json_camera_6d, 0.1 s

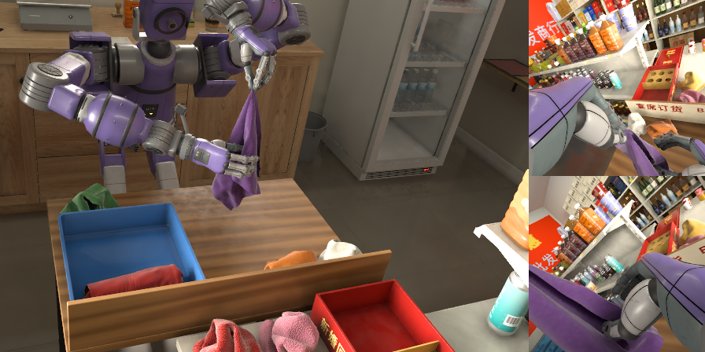R -42 -53 1369, 81 -1 59, 50 51 -69, 44, tips 15 18 124, 21 77 125, 4 76 125, -12 77 122. L -22 -222 1318, -7 95 32, -91 -20 38, 0, tips 15 -38 125, 20 -51 126, 4 -48 126, -13 -47 121. Base. Camera 927, 16 -84 -52
{"right": {"position": [-0.042, -0.053, 1.369], "rotation": [0.298, -0.857, -0.420, 0.505, 0.515, -0.693], "gripper": 0.044, "thumb": [0.015, 0.018, 0.124], "index": [0.021, 0.077, 0.125], "middle": [0.004, 0.076, 0.125], "ring": [-0.012, 0.077, 0.122]}, "left": {"position": [-0.022, -0.222, 1.318], "rotation": [-0.418, 0.259, -0.871, -0.905, -0.195, 0.377], "gripper": 0.000, "thumb": [0.015, -0.038, 0.125], "index": [0.020, -0.051, 0.126], "middle": [0.004, -0.048, 0.126], "ring": [-0.013, -0.047, 0.121]}, "base": [0.000, 0.000, 0.000]}

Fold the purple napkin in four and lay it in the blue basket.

{"right": {"position": [-0.042, -0.053, 1.369], "rotation": [0.298, -0.857, -0.420, 0.504, 0.515, -0.693], "gripper": 0.044, "thumb": [0.015, 0.018, 0.124], "index": [0.021, 0.077, 0.125], "middle": [0.004, 0.076, 0.125], "ring": [-0.012, 0.077, 0.121]}, "left": {"position": [-0.021, -0.222, 1.318], "rotation": [-0.418, 0.259, -0.871, -0.906, -0.195, 0.377], "gripper": 0.000, "thumb": [0.017, -0.060, 0.117], "index": [0.019, -0.038, 0.121], "middle": [0.005, -0.042, 0.123], "ring": [-0.013, -0.048, 0.122]}, "base": [0.000, 0.000, 0.000]}
